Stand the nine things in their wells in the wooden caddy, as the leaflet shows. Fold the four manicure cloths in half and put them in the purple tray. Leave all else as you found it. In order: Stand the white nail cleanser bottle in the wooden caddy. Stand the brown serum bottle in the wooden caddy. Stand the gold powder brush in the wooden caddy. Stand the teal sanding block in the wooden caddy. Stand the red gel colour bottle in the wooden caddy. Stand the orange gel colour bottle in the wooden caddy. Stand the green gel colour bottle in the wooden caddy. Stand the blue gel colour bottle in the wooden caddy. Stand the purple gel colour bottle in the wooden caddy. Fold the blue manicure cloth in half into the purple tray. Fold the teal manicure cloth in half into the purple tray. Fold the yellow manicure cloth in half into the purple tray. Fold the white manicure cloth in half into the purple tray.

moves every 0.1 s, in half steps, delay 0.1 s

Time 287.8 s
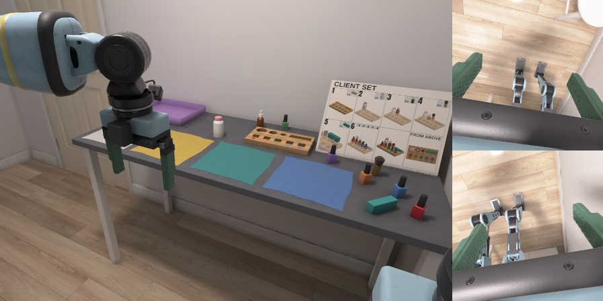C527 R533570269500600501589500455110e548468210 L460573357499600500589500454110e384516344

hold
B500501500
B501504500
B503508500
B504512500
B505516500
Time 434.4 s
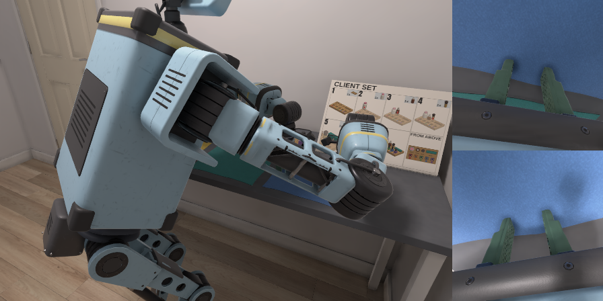C527 R595630434500600500549500587035e564581363 L548630460500600500451500413037e494563515

R501504502500500500497
L502502501500500500497
R500504500500500500497
L500502500500500500497
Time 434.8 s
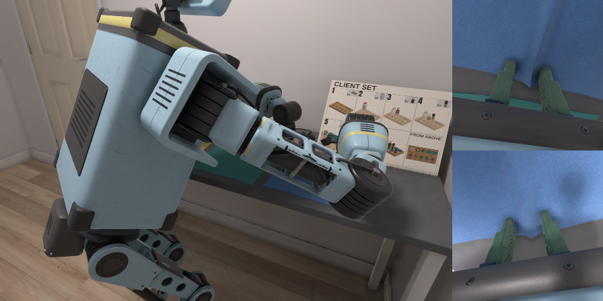C527 R595630434500600500549500587033e564581364 L548630460500600500451500413031e494563515

R500504500500500500497
L500502500500500500497
R500504500502500501497
L502502501500500500497
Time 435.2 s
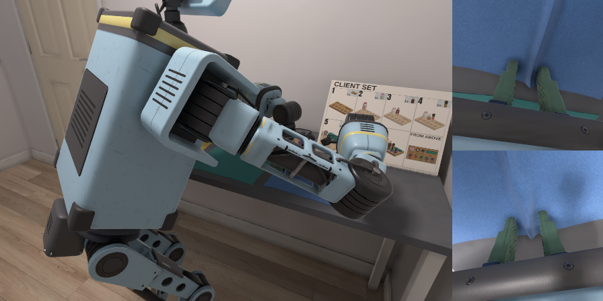C527 R595630434500600500549500587026e564581363 L548630460500600500451500413026e494563515

R500504500500500500497
L500502500500500500497
R501504502500500500497
L500502500500500500497
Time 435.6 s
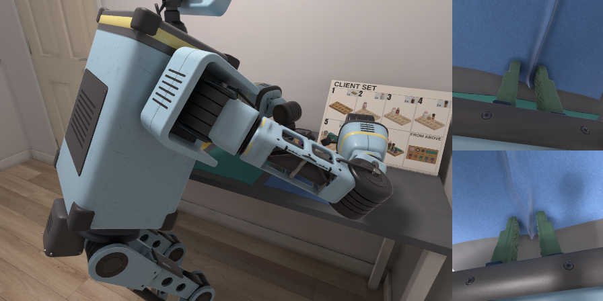C527 R595630434500600500549500587021e564581363 L548630460500600500451500413021e494563515

R500504500500500500497
L501502502500500500497
R500504500500500500497
L500502500500500500497
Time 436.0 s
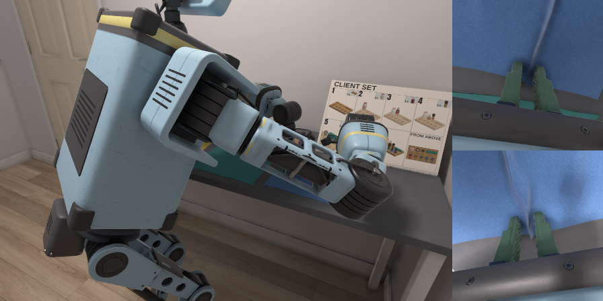C527 R595630434500600500549500587018e564581363 L548630460500600500451500413016e494563515

R501504502500500500497
L500502500500500500497
R500504500500498500497
L502502501500500500497
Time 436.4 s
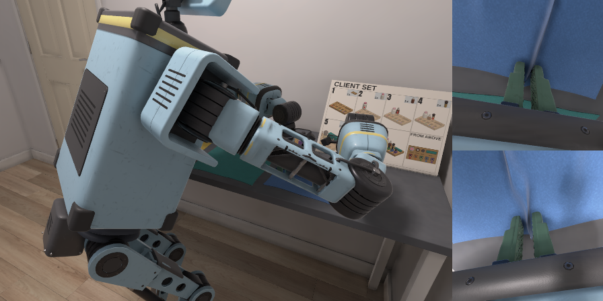C527 R595630434500600500549500587013e564581364 L548630460500600500451500413010e494563515

R500504500502500501497
L501502502500500500497
R501504502500500500497
hold
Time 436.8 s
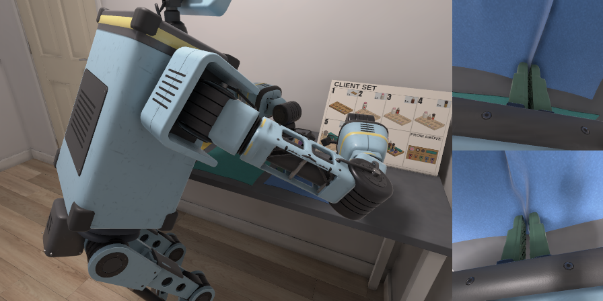C527 R595630434500600500549500587007e564581363 L548630460500600500451500413003e494563515

hold
hold
L500502500500500500507
hold
hold
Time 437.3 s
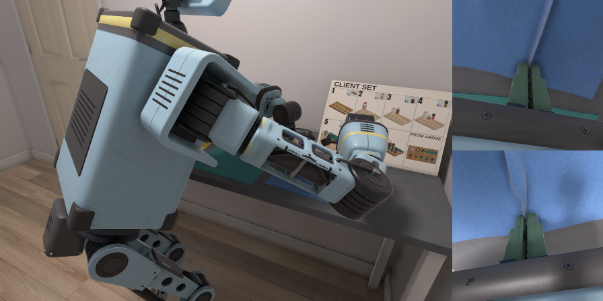C527 R595630434500600500549500587003e564581363 L548630460500600500451500413003e494563515

hold
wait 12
R500494500500498500497 L501492502500498500492
R500480500 L501480502
R502464501 L500464500
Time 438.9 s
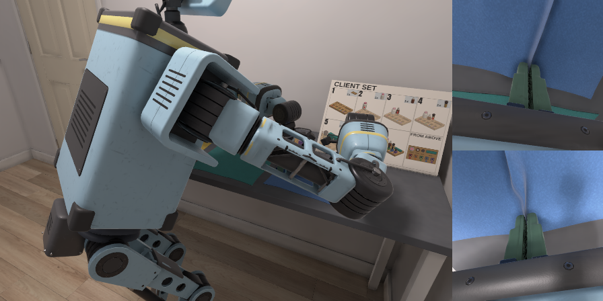C527 R595628434500600499548500588002e565580363 L548628460500600500452500412003e494562515

R500454500 L499454498
R500450500 L500450500
R502450501 L500450500
R500452500 L500450500499500502500e503468503
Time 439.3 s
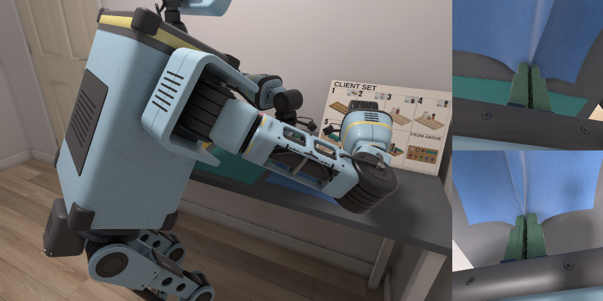C527 R595619434500600500548500588002e566578363 L548619460501600500452500412003e495558516

R500452500e513468499 L500450500
R500450500e516456496 L500450500
R500450500e514454495 L500450500
R500452500e511458497 L500452500
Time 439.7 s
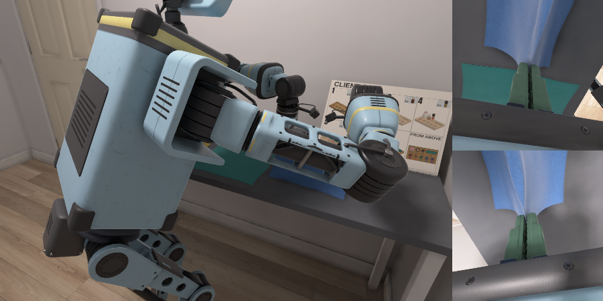C527 R595608434501600500548500588002e569571363 L548608460500600500452500412003e495552517

R501452498e511454499 L500452500
R501452498e509456498 L500452500
R500450500e508458500 L498450499
R500452500e506458500 L498450499
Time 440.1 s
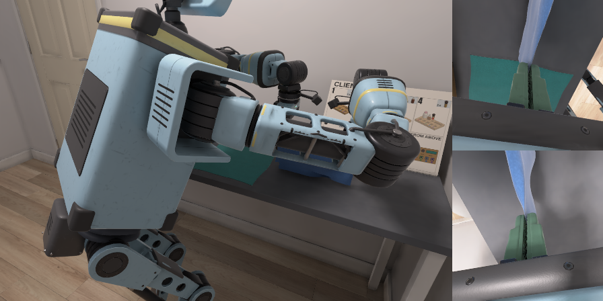C527 R595596434500600500548500588002e571559363 L548596460500600500452500412003e495545517

R500452500e506456502 L500452500
R502460501e504464501 L502462501
R501474498e502478501 L500474500
R501486498e501488498 L500484500
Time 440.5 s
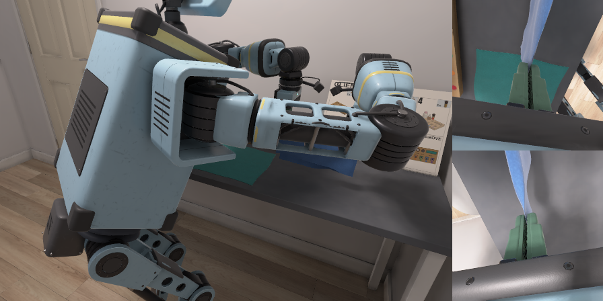C527 R595588434500600500548500588002e572553363 L548588460500600500452500412003e495541517

hold
hold
hold
hold
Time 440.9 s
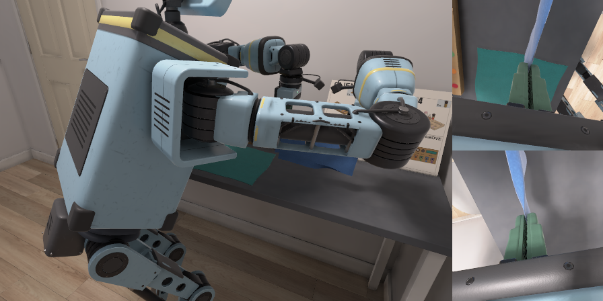C527 R595587434500600500548500588002e572551363 L548587460500600500452500412003e495539516

hold
hold
hold
hold
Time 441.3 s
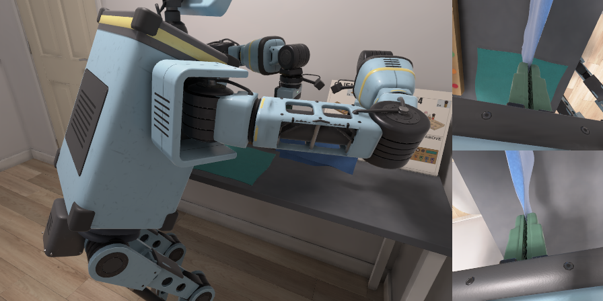C527 R595587434500600500548500588002e572551363 L548587460500600500452500412003e495539516

hold
hold
hold
hold
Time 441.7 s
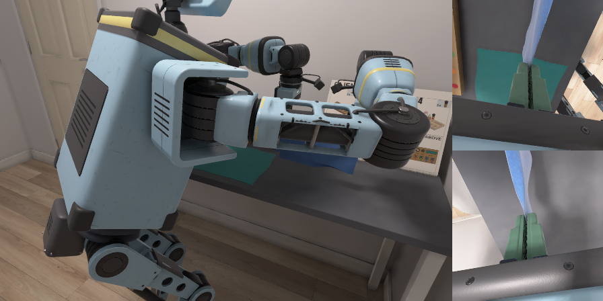C527 R595587434500600500548500588002e572551363 L548587460500600500452500412003e495539516

hold
hold
hold
hold
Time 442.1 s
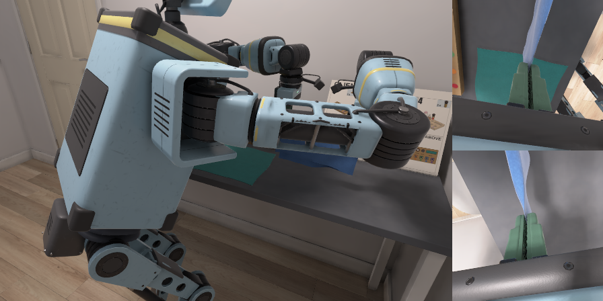C527 R595587434500600500548500588002e572551363 L548587460500600500452500412003e495540516

hold
hold
hold
hold
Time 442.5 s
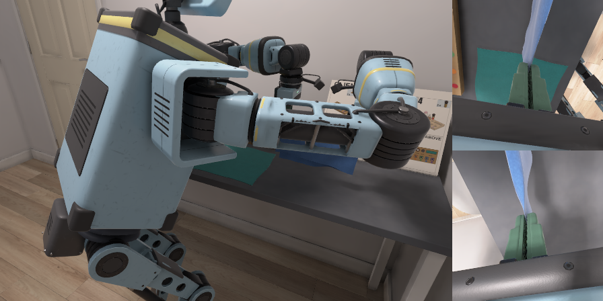C527 R595587434500600500548500588002e572551363 L548587460500600500452500412003e495540516

hold
hold
hold
hold
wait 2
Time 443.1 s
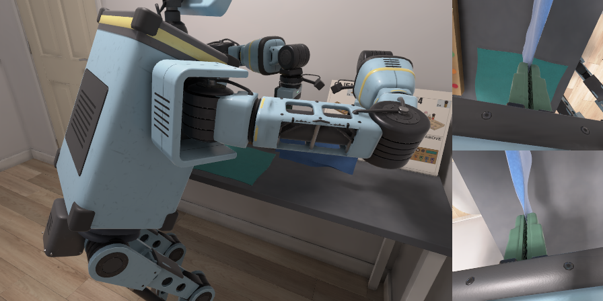C527 R595587434500600500548500588002e572551363 L548587460500600500452500412003e495539516

hold
R486500506500504500500 L489500511500504500500
R468498512500508500500 L475498524500508500500
R450496517500512500500e501486502 L462498539500512500500
R436496520500516500500e501480502 L453496549500516500500
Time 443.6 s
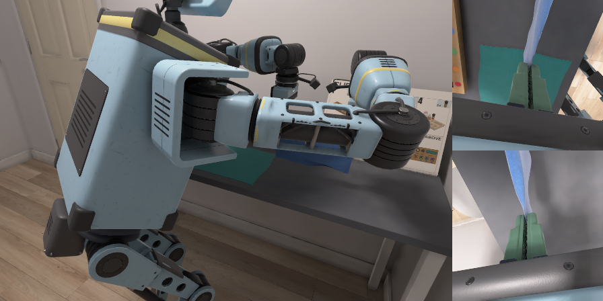C527 R589586436500600500553500585002e572550363 L543586465500600500447500415003e492540523

R430498522499518502500e502490509 L448496552499518502500
R427498523499518502500 L448496552499518502500
R429498524499518502500 L448498552501518502500
R429496524500518500500 L449498550501518502500
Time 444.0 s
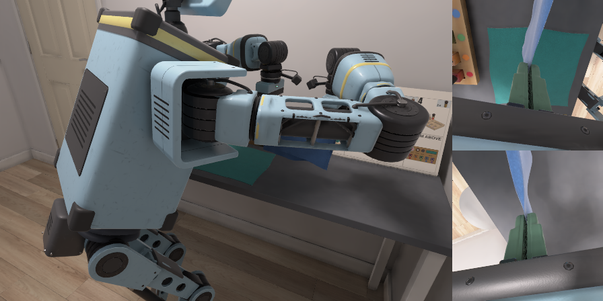C527 R574586441500600500564500577002e573549366 L532586476500600500436500423003e483541536

R427496523500520500500e503482526 L451498551501518502500
R427498523499520502500e503472528 L451496551500518500500
R427496523499518502500 L451496551500518500500
R427496525498518499500 L451496551501518502500e444494545
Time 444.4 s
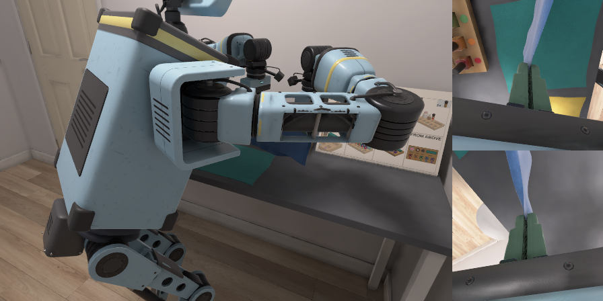C527 R558585447500600501574500567002e573545372 L521585487501600500426500433003e472542546

R427498525498518499500 L453498551501518502500
R429498524500518500500 L454496547502518501500
R442498521500516500500 L462498539502514501500
R459498514498510501500 L474498528501510502500
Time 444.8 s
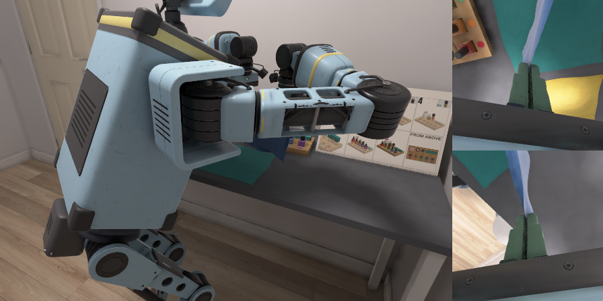C527 R544584452500600501581499559002e573545380 L512584496500600500419500442003e463541552

R479500507498506501500 L488500515499506502500
R496500501 L496500505
hold
hold
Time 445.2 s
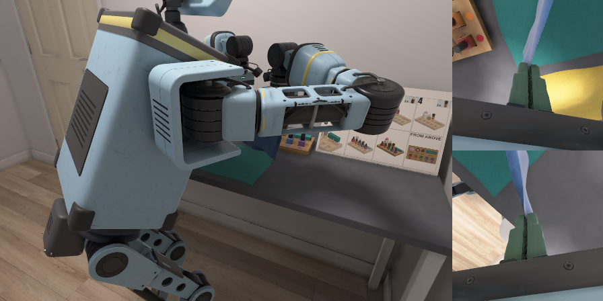C527 R540584453500600500583500555002e573544385 L509584499500600499417499445003e458542555

hold
B500501503
B501505510
B502511519
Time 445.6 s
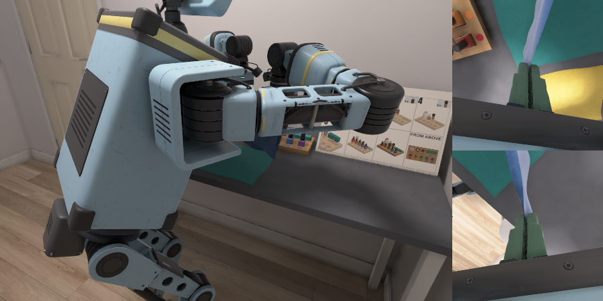C527 R539584454500600500583500556002e573544386 L509584499500600500417499444003e458542555

B503516528
B504520537
B505525545
B505529552
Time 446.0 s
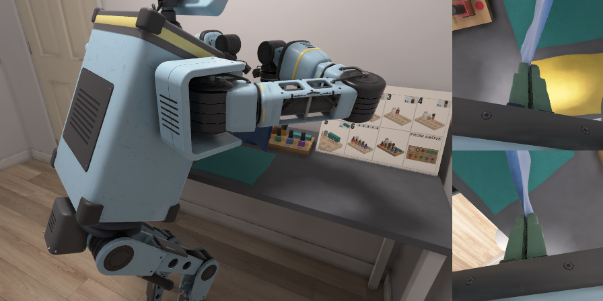C527 R533584470500600500577500564002e573544402 L498584512500600500423500437003e444542562

B505531557
B506533562
B506536565
B506537567
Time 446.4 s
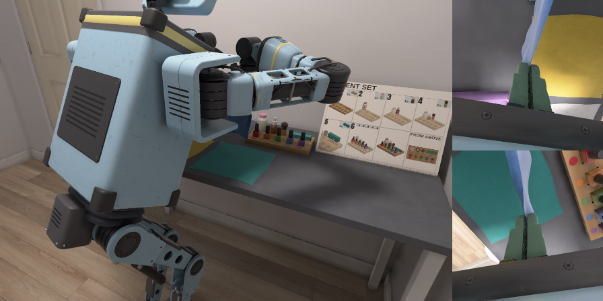C527 R513584503499600500563500578002e565544448 L471584537500600499437500422003e404542575

B506537567
B505536566
B505535564
B505532560
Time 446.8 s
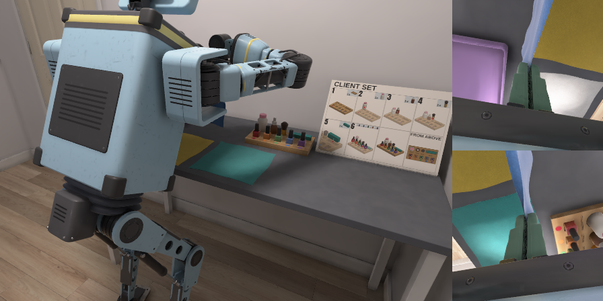C527 R487584530500600500546500589002e549544486 L439584554500600499454499411003e366542578

B505530555
B505527549
B504522542
B503518533
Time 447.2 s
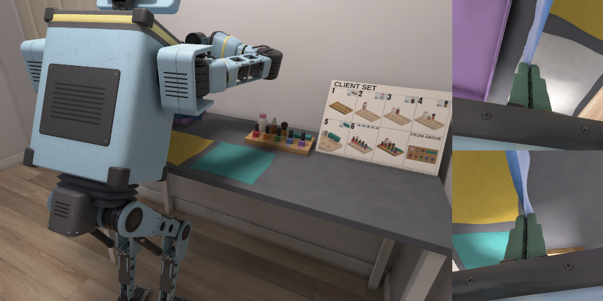C527 R464584546500600500532500595002e533544513 L413584563500600499468499405003e338542576

B503513524
B502508515
L502500501501498502500 B501503507
hold
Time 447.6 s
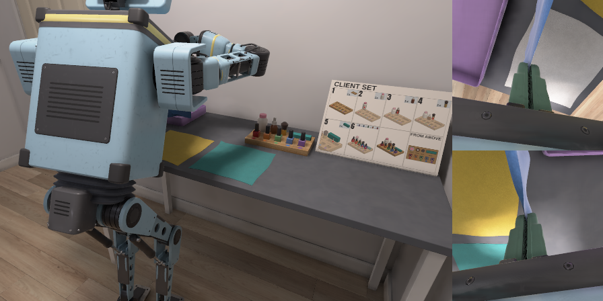C527 R456584551500600500527500596002e527544521 L404584566500600499473499404003e329542574

hold
hold
hold
R500500500500500500500 L500500500
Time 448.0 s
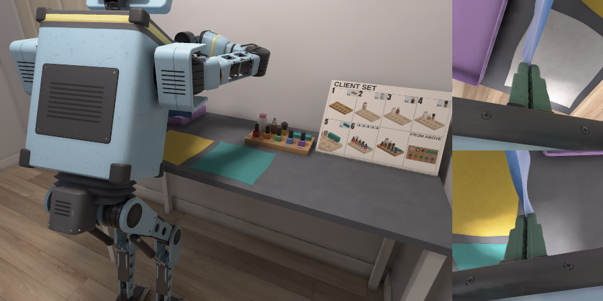C527 R457584551500600500527500596002e527544521 L404584565500600500473500404003e329542574

R500500500 L500500500
hold
hold
hold
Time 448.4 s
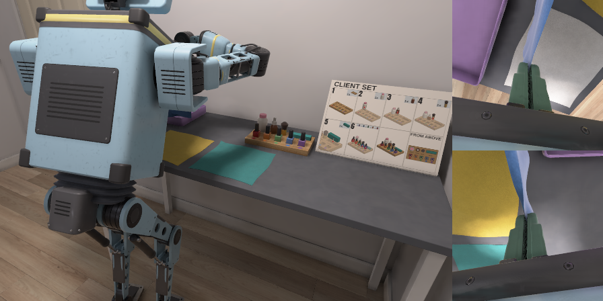C527 R456584551499600500527500596002e527545521 L404584565500600500473500404003e328542574

hold
R502500515503500497500 L502500517502502499500
R502502532505502495500 L502502538507502498500
R501502550507504496500 L502502561509502498500
R501502563511506497500 L502502575511504497500
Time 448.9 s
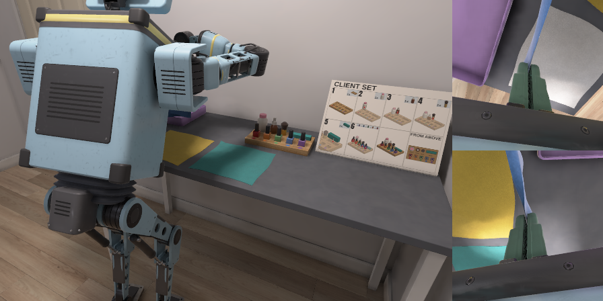C527 R456584555501600503528497596002e524544523 L404584570501600503472503404003e328542574

R502504569512506495500 L502502584513506497500
R501504571512506495500 L502504584515506498500
R499502570514506495500 L502504584516506496500
R501502571514506494500 L501502585514506495500e496498499
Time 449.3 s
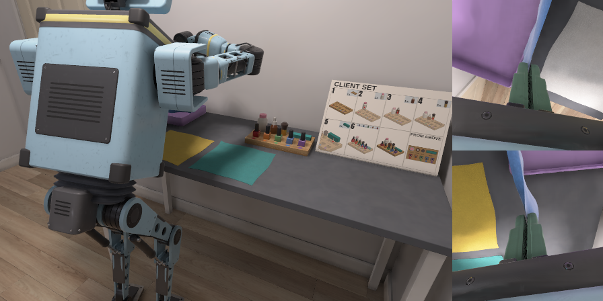C527 R456585570504599511532489594002e519544527 L405585587503599511467512406003e327544574

R501504571514506494500 L501502585514506495500e498496499
R501504571514506495500e472490519 L503502586514506495500
R501504571512508495500 L504502584514504495500
R501502571512508493500 L502500584516504496500
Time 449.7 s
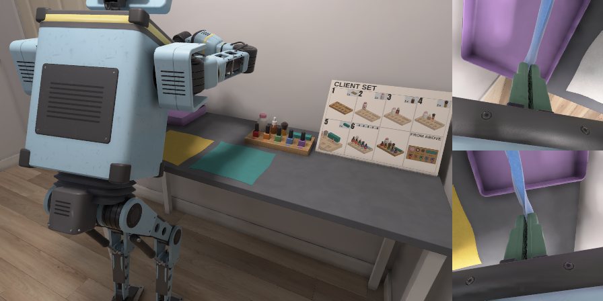C527 R456586585508598520536478591002e513543531 L405586605508598519463521409003e327544574

R499502570514506494500 L501502585516506494500
R501504571514506494500 L501504585514506494500
R501504571512506493500 L504504584514506495500
R502508569513506491500 L504508582516506494500e512502501
